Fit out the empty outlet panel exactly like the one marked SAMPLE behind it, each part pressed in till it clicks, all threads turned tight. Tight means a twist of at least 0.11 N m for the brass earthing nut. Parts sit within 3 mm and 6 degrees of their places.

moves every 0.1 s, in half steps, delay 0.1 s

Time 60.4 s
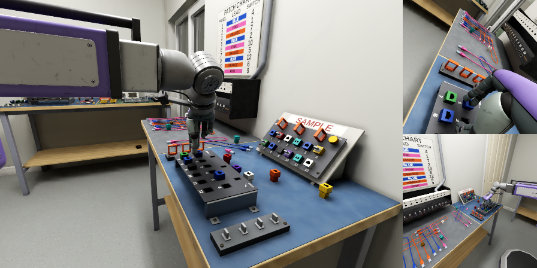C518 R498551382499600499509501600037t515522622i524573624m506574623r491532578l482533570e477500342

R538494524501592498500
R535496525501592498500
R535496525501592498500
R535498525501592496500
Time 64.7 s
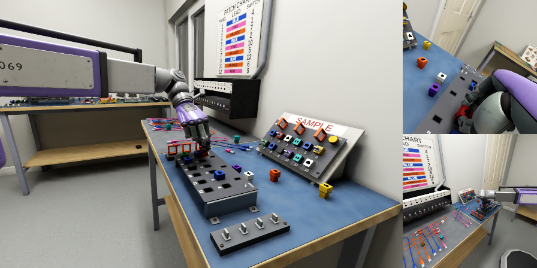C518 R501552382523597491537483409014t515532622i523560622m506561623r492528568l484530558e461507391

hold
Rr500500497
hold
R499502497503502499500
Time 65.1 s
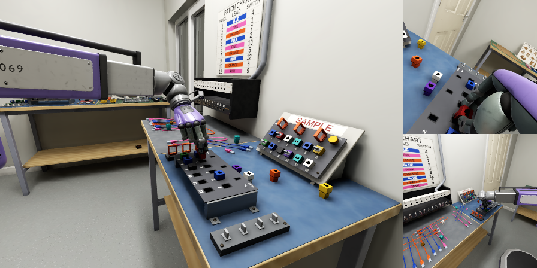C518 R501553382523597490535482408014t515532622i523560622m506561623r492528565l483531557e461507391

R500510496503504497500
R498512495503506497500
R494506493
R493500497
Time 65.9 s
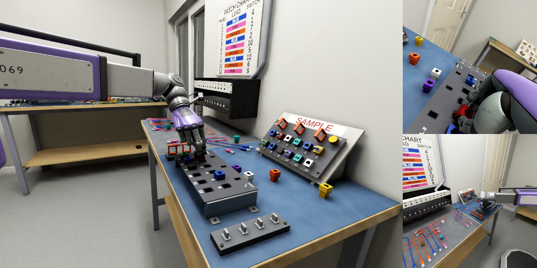C518 R500555382519598493533487406014t515532622i523560622m506561623r492528565l483531556e462508390

R516508491514500534500
R516504493513500527500
R509500495
R501498496502500505500
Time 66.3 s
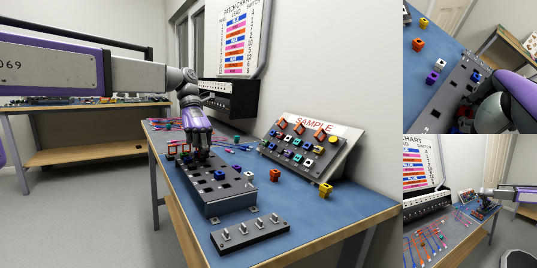C518 R502556381502600501534500406014t514531622i524560622m506561623r492528565l483531556e471504387

hold
hold
R499506497t501514495i499494498m499494497
R499512497t500505498i500498499m500498499r500500499
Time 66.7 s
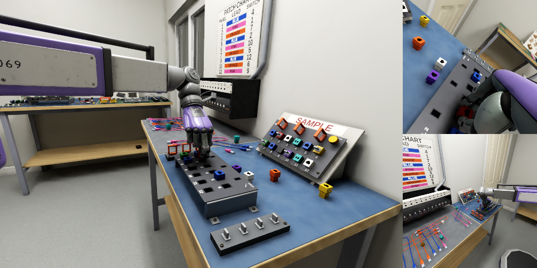C518 R502557381501600501534500406014t514531622i524560622m506561623r492528565l483531556e472505387

R499512497t500499500i500501500m500501500r500500501l500500501
Rr499500500l499500500
Ri500501500m500501500r500500499l501500500
R501494498t500499500i500501500m500501500r500500499l501500500
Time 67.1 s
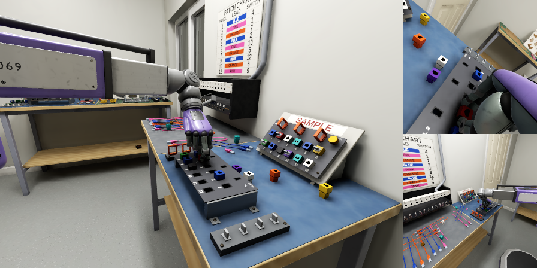C518 R502558381502600501534500406017t514530622i524561623m506563623r492528565l483530556e472506387

R498482499499496502500t500497500i500503501m500503500l501500500
R498472499499492504500t500495500i500507501m500505500r500500503l500499503
R499476497499492502500t500497500i500506500m500504500l499500509
R499488497t501500500i500503500r499502508l499500507
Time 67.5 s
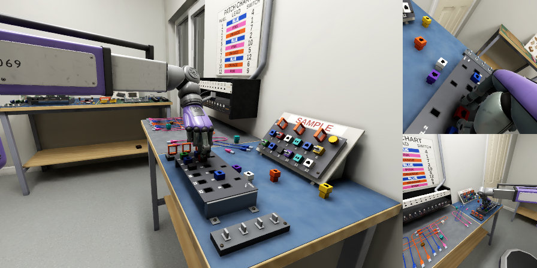C518 R502555381500600500537500407026t514526622i524567623m506567623r492528568l483530559e471503387

Rr499502507l499502510
Rr499501505
Rr500501503
R499500497t500505500i500495500m500497500r500501503l500501504
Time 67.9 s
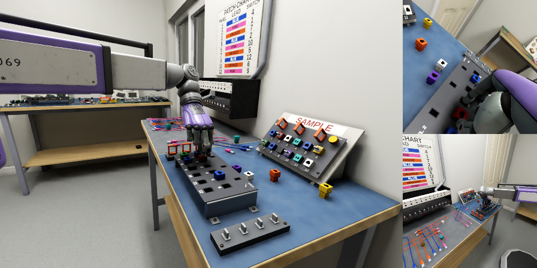C518 R502554381500600500538500407026t515527622i524568623m506568623r491530576l482531568e471503387

R500502500t500506500i500494500m500495500
Rt500506500i500493499
Rt500505500i500494499m500495500
R499500497t500505500m500495500
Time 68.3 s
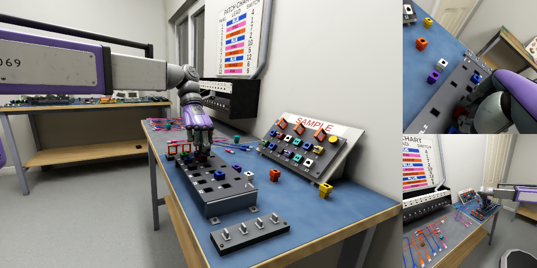C518 R502555382500600500538500407013t515533622i524560622m506562623r491531578l482532570e471503387

R499502497t500504500m500495500
Rt500505500i500497499m500495500
R499500497t500505500i500495499m500495500
R499504497t500505500i500496499m500495500
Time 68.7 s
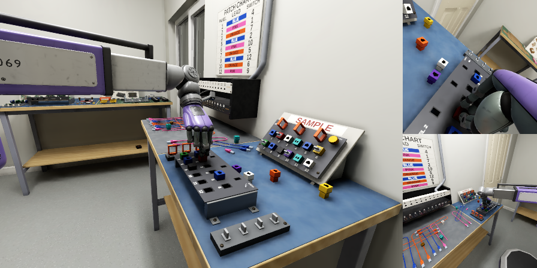C518 R502555382500600500538500407002t515539622i524556621m506556623r491531578l482532570e471504387

R499512497t500505500i500502501m500495500
R499518497t500500499i500499500
R501524498t500501499m500499500
R501524496t501509496i499495498m500497498r500500498l501500499
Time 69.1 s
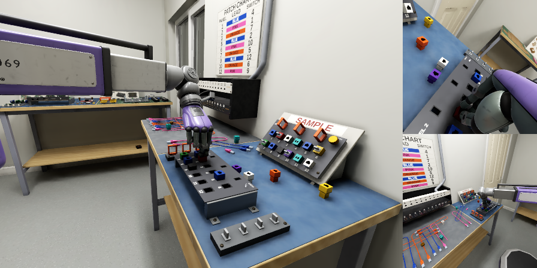C518 R502556382500600500538500407000t515539622i524554621m506551622r491531578l482532570e471504387

R501524498i499496499r500499497l501500498
hold
Rr500499497l501500498
hold
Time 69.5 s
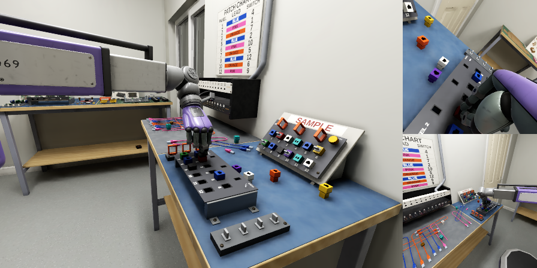C518 R502556382500600501538500407000t515541621i523551620m506550621r492530575l482531567e471504387

R501518496m499499500r500500498
R502502494t500502499i500505501m500505501r500500499l501500501
R506486491t500490501i501514503m501515502r500501502l500501502
R531478482500496500500t500482501i501516503m500520502r500501503
R559476470500494500500t500482501i500518502m500518501l500501502
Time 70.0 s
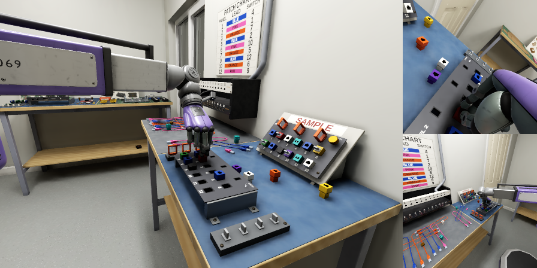C518 R504554381500600500538500408015t515533622i524563623m507563623r492531577l482532569e473503386

R592486459500490500500i500511500l500501502
R610498452500488500500
R611516450501486498500l500500501
R598532455499488497500
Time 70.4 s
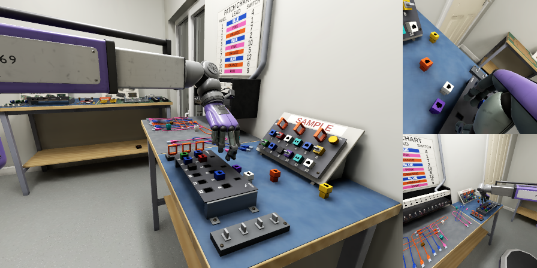C518 R523554372499600501545501411036t515522622i524574623m506573623r492531578l482533570e489502379

R569538468499490497500
R545536479i500499500
R520522489501496498500
R507508494
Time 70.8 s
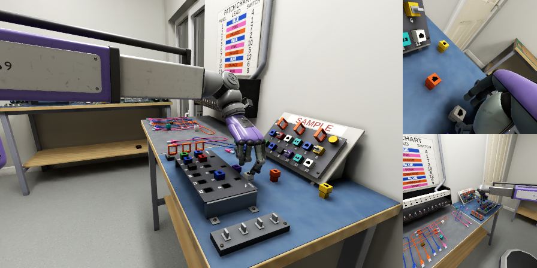C518 R534561368499600500549500413036t515522622i524573623m506573623r492531578l482532570e497508375

hold
hold
R497510497500504500500t500504500i500497500m500495500
R497520497500506500500t500505500i500495500m500494500
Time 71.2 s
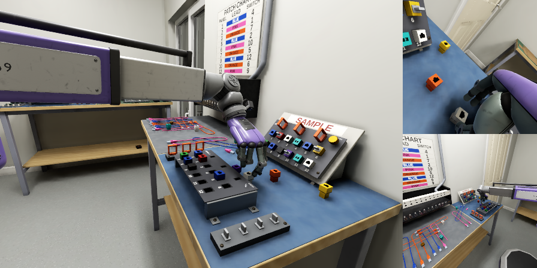C518 R534561368500600500549500413035t515523622i524572623m506573623r492531578l482532570e497509375

R499522497501506498500t500505500i500495500m500494500
R499518497t500505500i500495500m500494500
Rt500504500i500495500m500494500
R499502497t500504500i500495500m500494500
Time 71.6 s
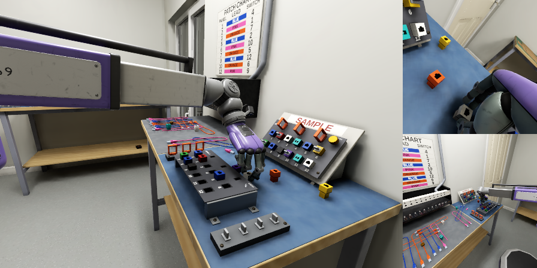C518 R534566368500600500547500412021t515529622i524566623m506564623r492531578l482532570e497512376

Rt500505500i500495500m500494500
Ri500495499m500494499
Rt499500500i500495499m500499499
R499496497t500506498i499498500m500496498
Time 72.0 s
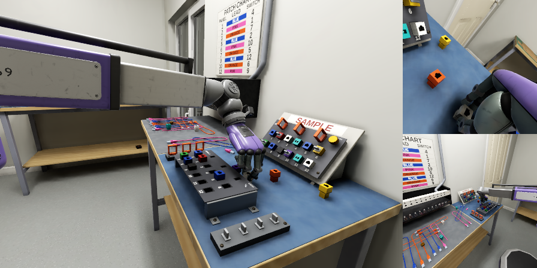C518 R534565368500600500547500412016t515529623i524561623m507560624r492531578l482532570e497512376

R499478497t501514495i499496499m499493497r500499496l501499498
R499460497500496500500t502521492i498493498m499490496l502499496
R497454497497480501500i499492498m499490496r500499496
R495460496496462500500r500499496l502500496
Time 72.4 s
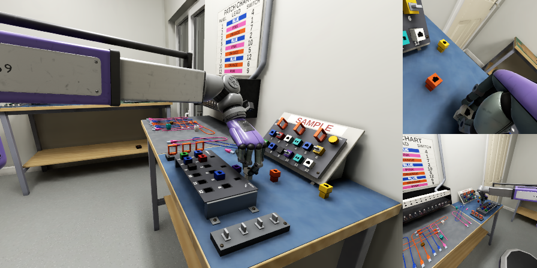C518 R534560368500600500551500414014t515532622i523561623m506560623r492531575l483531567e496507375

R489462491496440500500i499491498r500499496l502500496
R483462484496426500500r500499496
R475468477494416500500r500499496l501499496
R469476475494416498500
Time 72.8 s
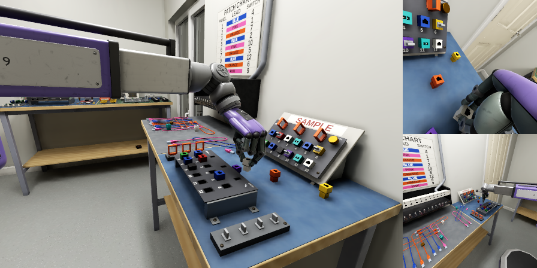C518 R531553365500600496584498445014t515532622i524561623m506560623r492529571l484531562e485502365

R467484474495414496500r500499496l500499496
R467488474496414494500r500499496
R477494478496414494500
R486496481496416494500r500500496l500501499
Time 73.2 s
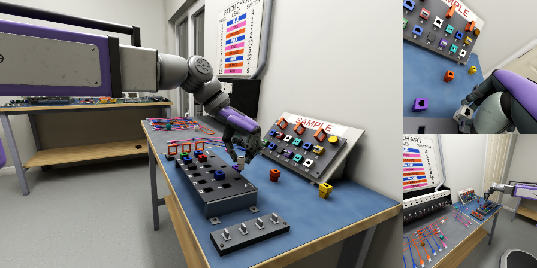C518 R525551361506600493600494500014t515532622i524561623m506560623r492528567l483530558e473501348

R502498486499416493500
R510498487499414493500
R507498481500414494500
R499498476500414494500
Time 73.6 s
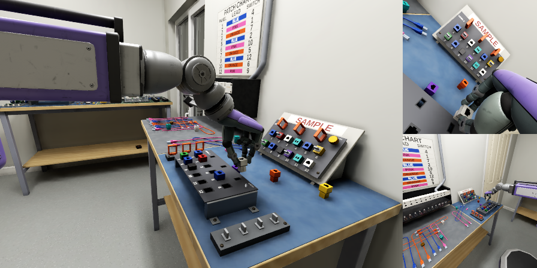C518 R526551359513599496584492554014t515532622i524561623m506560623r492528565l483531557e476502333

R483498467503414493500
R470498462503414493500
R454500460505416493500
R443500460504418495500
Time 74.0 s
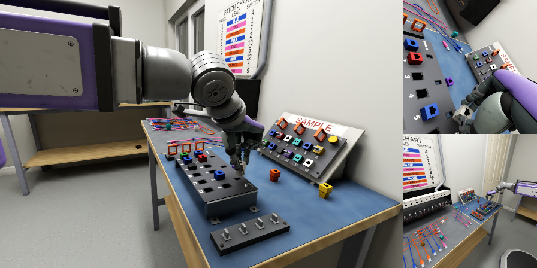C518 R521551353518598505541488590014t515532622i524561622m506560623r492528565l483531557e480503317

R430502459506420496500
R426502459505422498500
R435504463504424500500
R453506468504428500500
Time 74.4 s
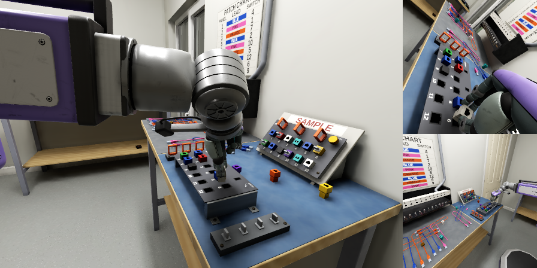C518 R508551346516597517490485598014t515532622i524561622m506560623r492528565l483531557e482504307

R473510476504442501500
R484510485504460501500
R493508491501478503500
hold
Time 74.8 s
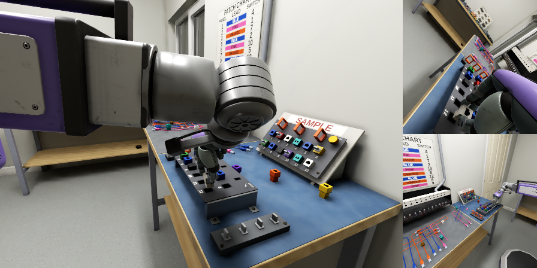C518 R504553343510597523462483591014t515532622i524561622m506560623r492528565l483531557e488506305

hold
hold
R498502499503498499500
R497504501505496498500
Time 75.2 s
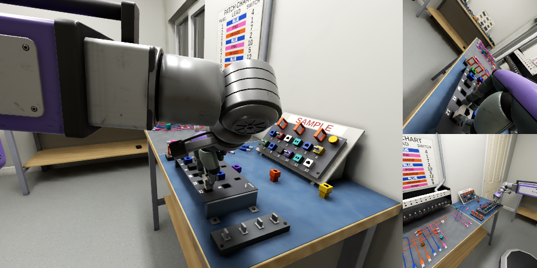C518 R504553343510597523461482590014t515532622i524561622m506560623r492528565l483531557e489506305

R497508501
R498508499
R497504497
R493500495
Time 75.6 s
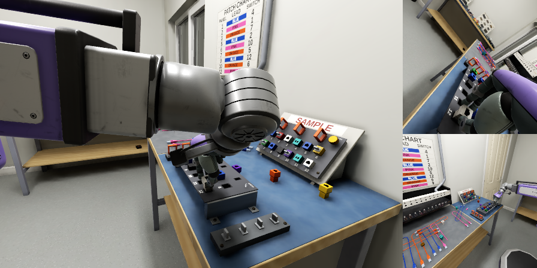C518 R504555343510596525460481589014t515532622i524561622m506560623r492528565l483531557e489508304

R494498493
R499500493499498502500
R503502499489498506500
R506504507477500510500
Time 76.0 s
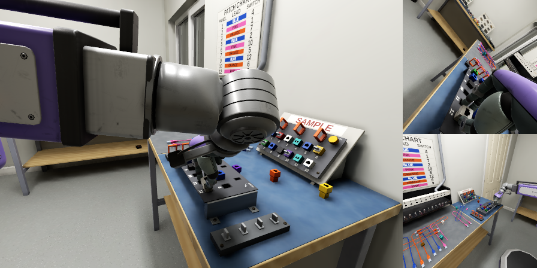C518 R503555342508597523459482589014t515532622i524560622m506560623r492528565l483531557e489508304

R507506514467500513500
R507506516467500513500
R504504510477500508500
hold
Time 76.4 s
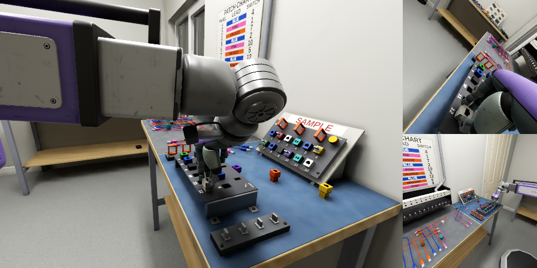C518 R505557344501600504460497592014t515532622i524560622m506560623r492528565l483531557e494505314

hold
hold
R500506500t502509497i499496499m500495498
R500514500t501500500i500501500m500500499r500501500
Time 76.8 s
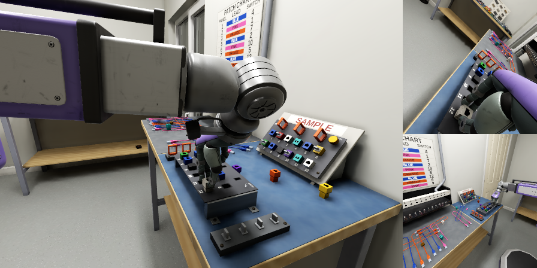C518 R505557344501600503460498592014t515531622i524561622m506560623r492528565l483531557e494505314

Rt500499500m500501500r500500501
R499504497m500501500r500499500
Rt499500500i500501500m500501500r500500499
R499496497t500499500m500501500r500500499
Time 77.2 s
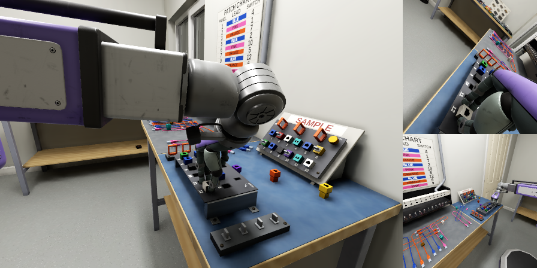C518 R505558344501600503460498592018t515529622i524562623m506562623r493528566l483531557e494507314

R498484499497502501500t500496500i500505501m500505500r500501500
R500472500495504502500m500506500r500500504l500500506
R500476500495504502500t500498500i500504500r499502509l500500505
Rt500501500l499501509
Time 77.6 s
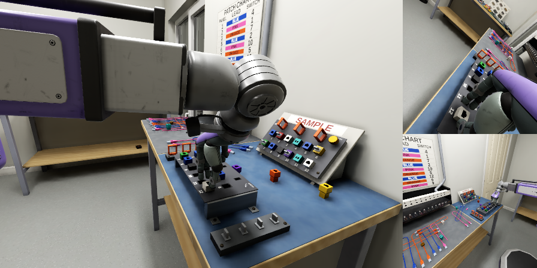C518 R505555344500600500462500592026t515526622i524567623m506568623r492529570l483531561e494503315

R499498497t500501500r499501506
R499498497r499501504l499501507
Rm500499500r500501503
Rt500504500i500492499m500495500r500501502l500501504
R499502497t500506500i500491499m500494500
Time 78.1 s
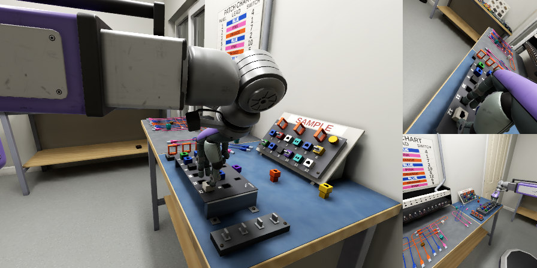C518 R505555344500600500462500593026t515527622i524567624m506568623r491531577l482532569e494503315

Rm500494500
R499502497t500505500i500495499m500494500
R501500498t500505500i500495499m500494500
R501500498i500495499m500494500
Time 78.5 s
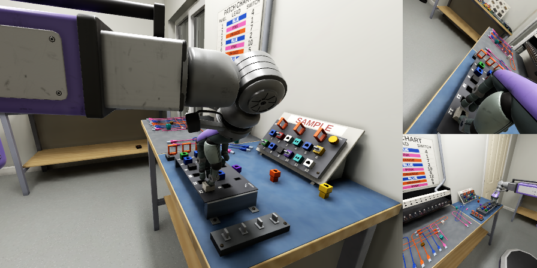C518 R505555344500600500462500593010t515533622i524558622m506560623r491531578l482532571e494503315

R499500497t500505500i500495499m500494500
R499502497t500505500m500494499
R499506497t500505500
R500512500t500505500
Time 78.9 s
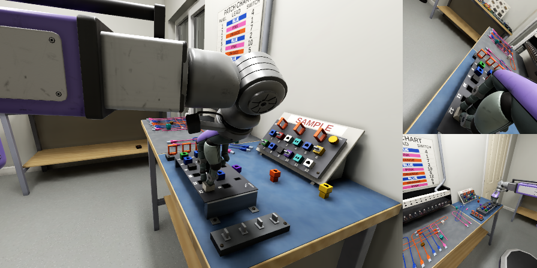C518 R505556344500600500462500593000t515539622i524552620m506553623r491531578l482532571e494504315

R498518499t501508496i499496498m500496498r500500499l501500500
R500522500i499496499r500499497l501500498
R500522500t501509496r500499496
R501522498t501511496i499498499m500497499r500499496l501500497
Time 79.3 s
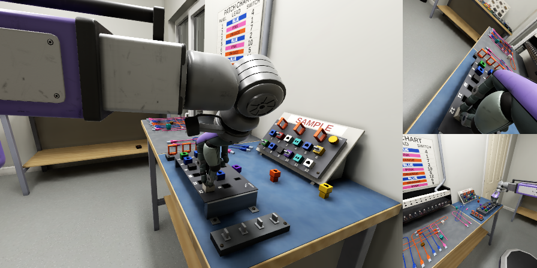C518 R505556344500600500462500593000t515539622i523549619m506550621r491531577l482532569e494505315

Rt502512496i499498499r500499496
R502500501500500500500t502513495i499497499m499497499l501499498
Rt502514495m499497499r500499497
Rt502515495i499496499m499496499r500500497l501500499
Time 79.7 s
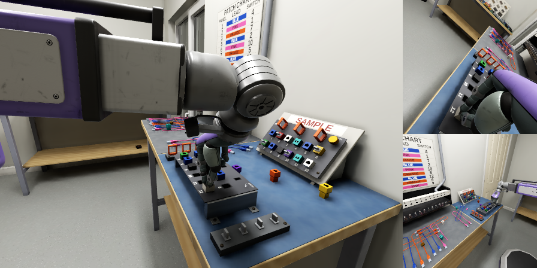C518 R505556344501600500462500593000t515540622i523549619m506549621r492530574l482531566e494504315

Rt501516493m500496498l501500499
Rt502516493i499495498l501500499
R500500500t502517492m500496498r500500498l501500499
Rt502518492i498494498m500496498r500500498
R498498499t502519491m499495497r500500498
R498492499t501513493i499499499m500500498r500500499l501500501
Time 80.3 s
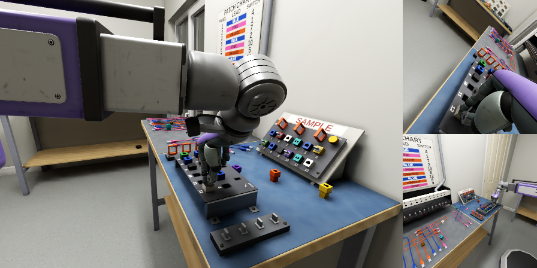C518 R505556343501600500462500593000t516541621i523548619m506547621r492530571l483531564e494504314

R498484499t500497499i502512503m500512502r499500503l500500502
R500474500t500482501i503522504m501523503r499500505
R498466499t499478502i502520503m500519502r499500505l500500502
R498472499i500516501m500516501r500501503l500501502
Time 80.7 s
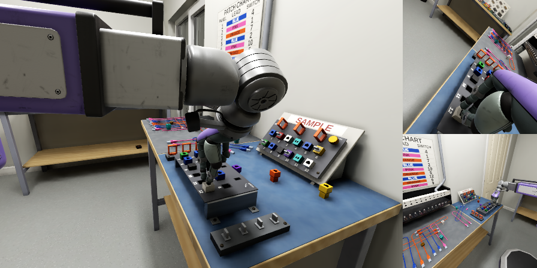C518 R505553344501600500462500593015t515533621i525563623m506563623r491530575l482531565e494501314

R498484499i499508500r500501503l500502505
Rt500497500
R501498498t501500500i499500500
Rt501500500
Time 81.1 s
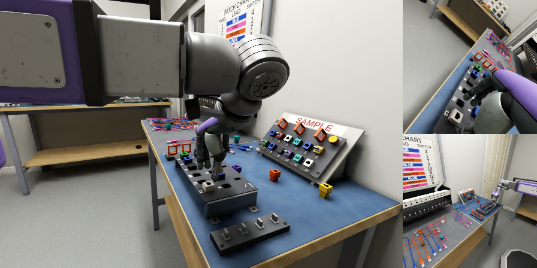C518 R505550344500600500462500593039t514521622i524575623m506574623r491531579l482533570e494499314

Rr500500499l500500501 B500501500
B499509500
B497522500
B494535500
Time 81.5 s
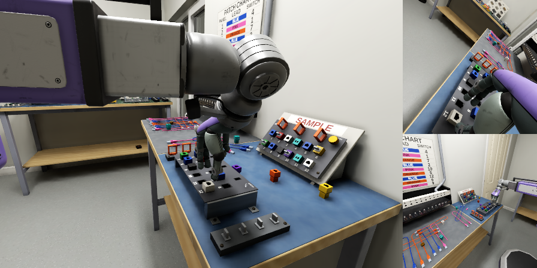C518 R504550347500600501462499593038t515521622i524574623m506574623r491531579l482533570e493499318

B493546500
B492554499
B491560499
B490560500
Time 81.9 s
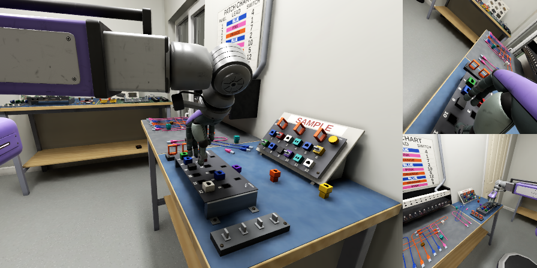C518 R496550367500600500462500593038t515521622i524574623m506574623r491531579l482532570e484499338

B491559500
B492553500
B493545500
B495533500
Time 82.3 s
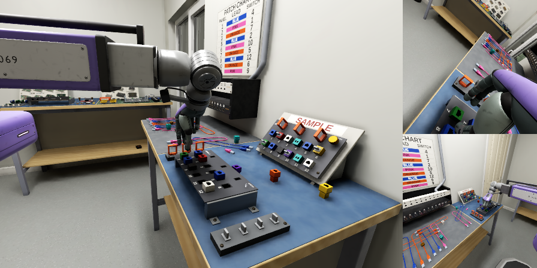C518 R487550388501600500462500593038t515521622i524574623m506574623r491531579l482532570e476499359

B497519500
hold
hold
hold
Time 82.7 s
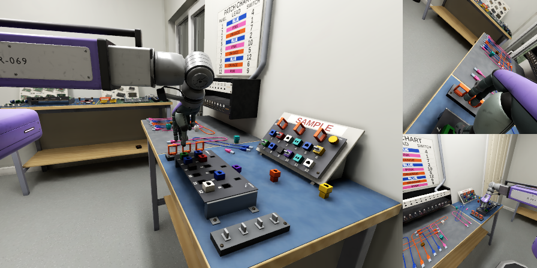C518 R485550392500600500462500593038t515521622i524574623m506574623r491531579l482532570e474499363

hold
R494498526t500502500i500498500m500498500
R488498551t500504499i500497499m500498499
R479498591t501511497i499493499m500494498r500499497l501499498
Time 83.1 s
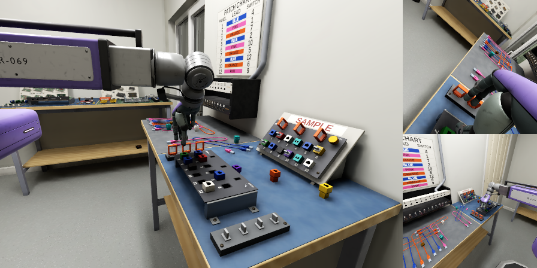C518 R484550397500600500462500593035t515522622i524572623m506573623r491531579l482532570e473499367

R474498619t500502500i500498500m500499500r500500499l500500501
R469498636t501506499i500497500m500497500r500500497l500500499
R471498637t499496501i501503500m500502501r500501500l500501502
R471498637i500503500
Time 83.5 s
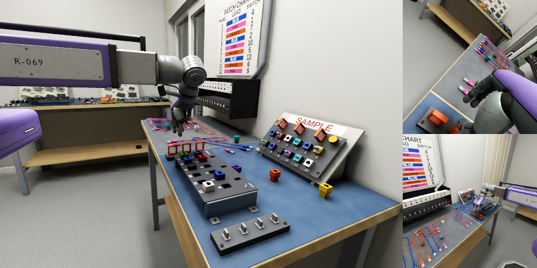C518 R479550421500600499462501593026t516528621i524568623m506570622r491531577l482532569e470499387

R470498639r500500501
R468498638l500500501
R468498638
R470498639
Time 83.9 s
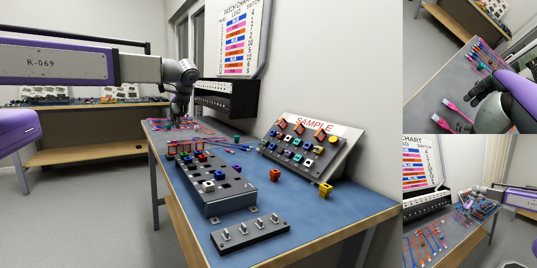C518 R473550448501600499462501593032t515524621i523572623m506572623r491532579l482532570e466499410

R470498639
R470498639
R471496637
R470496639502500501500
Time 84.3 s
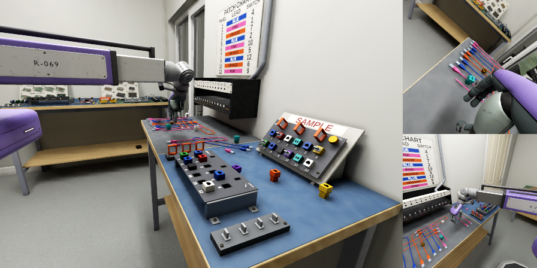C518 R468550475501600499462501593032t515524621i523572623m506572623r491532579l482532570e463499434

R469496641
R470498639
R471498637
R471506637
